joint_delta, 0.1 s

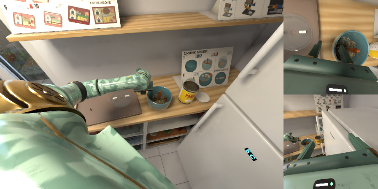R joints 27 74 33 135 -109 87 -19, 359 -306 611, 83 47 -29, 54 -80 25, 110. L joints 28 49 -40 109 57 -103 -67, 470 351 131, 42 26 -87, 63 -77 7, 58. Torso joints 471. Base. Head 40 49. Camera 89 50 646, 50 42 -75, 64 -77 0

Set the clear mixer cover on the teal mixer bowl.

R500501500500500500501500 L467565536500588492536493 B500500500
